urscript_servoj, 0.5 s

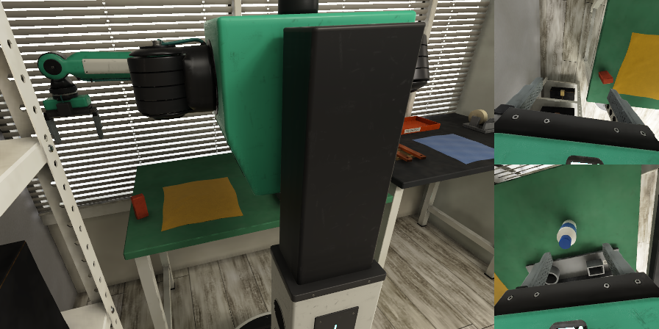R joints 67 40 -70 81 -108 93 -142, 676 -275 176, -1 0 -100, 0 -100 0, 85. L joints 88 -13 86 112 91 94 81, 434 548 293, 0 0 -100, 0 -100 0, 110. Torso joints 734. Base. Camera -467 223 580, 87 -20 -45, -23 -97 -3
servoj([1.1764, 0.6912, -1.2169, 1.4173, -1.8816, 1.6145, -2.4765]) # right
rq_move(58) # right
servoj([1.5328, -0.2313, 1.5030, 1.9607, 1.5920, 1.6429, 1.4153]) # left
rq_move(0) # left
set_torso([0.734])
set_base([0.000, 0.000, 0.0000])

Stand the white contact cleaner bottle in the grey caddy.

servoj([1.1766, 0.6901, -1.2169, 1.4160, -1.8817, 1.6143, -2.4769]) # right
servoj([1.5313, -0.2292, 1.5045, 1.9585, 1.5940, 1.6415, 1.4157]) # left
set_base([0.012, 0.023, 0.0025])
